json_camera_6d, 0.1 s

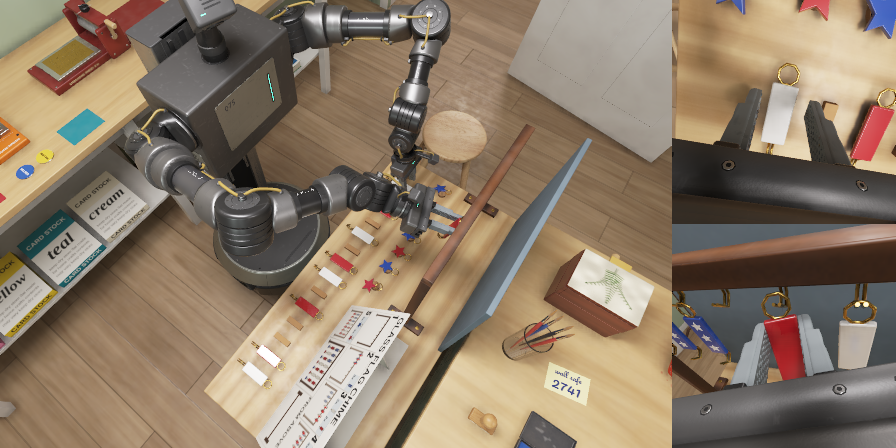R 275 3 915, 93 36 10, -29 86 -42, 27. L 231 -134 1283, 20 54 82, -59 73 -35, 42. Base. Camera 1143, -2 -44 -90
{"right": {"position": [0.275, 0.003, 0.915], "rotation": [0.234, -0.362, -0.902, -0.290, 0.860, -0.420], "gripper": 0.027}, "left": {"position": [0.231, -0.134, 1.283], "rotation": [0.786, 0.410, -0.462, -0.587, 0.731, -0.348], "gripper": 0.042}, "base": [0.000, 0.000, 0.000]}

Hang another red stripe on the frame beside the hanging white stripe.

{"right": {"position": [0.284, 0.014, 0.922], "rotation": [0.138, -0.396, -0.908, -0.290, 0.860, -0.420], "gripper": 0.021}, "left": {"position": [0.234, -0.120, 1.310], "rotation": [0.807, 0.493, -0.326, -0.587, 0.732, -0.345], "gripper": 0.042}, "base": [0.000, 0.000, 0.000]}
